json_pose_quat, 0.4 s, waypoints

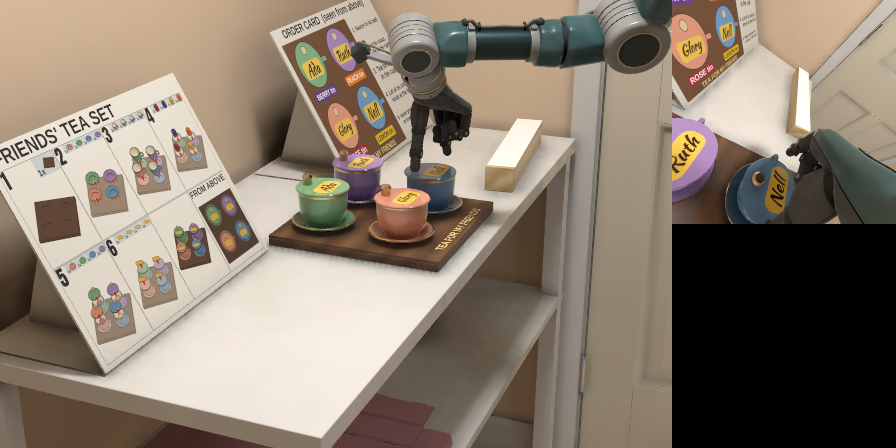R 496 -197 889, 3 3 -100, -15 -99 -3, 64, tips 14 -7 124, 15 100 125, 6 44 74, -10 40 66, -22 39 59. Base. Camera -64 1401 1433, 39 -85 -36, -91 -41 -2
{"arm": {"position": [0.496, -0.197, 0.889], "rotation": [0.017, -0.997, 0.078, -0.012], "gripper": 0.064, "thumb": [0.014, -0.007, 0.124], "index": [0.015, 0.100, 0.125], "middle": [0.006, 0.044, 0.074], "ring": [-0.010, 0.040, 0.066], "little": [-0.022, 0.039, 0.059]}, "base": [0.000, 0.000, 0.000]}

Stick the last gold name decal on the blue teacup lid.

{"arm": {"position": [0.498, -0.195, 0.885], "rotation": [-0.001, -0.997, 0.075, 0.002], "gripper": 0.067, "thumb": [0.014, -0.009, 0.123], "index": [0.015, 0.103, 0.124], "little": [-0.021, 0.039, 0.059]}}
